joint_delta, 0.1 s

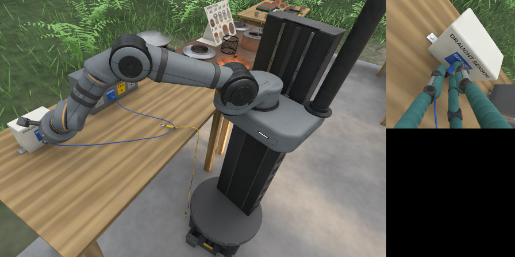R joints 0 32 67 76 98 -35 41, 654 -448 877, 19 -71 -68, 19 -65 73, 22. Torso joints 780. Base. Camera 701 308 1477, -55 -51 -66, -73 68 8

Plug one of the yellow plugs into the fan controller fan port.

R498502497504499500502500 B500500500
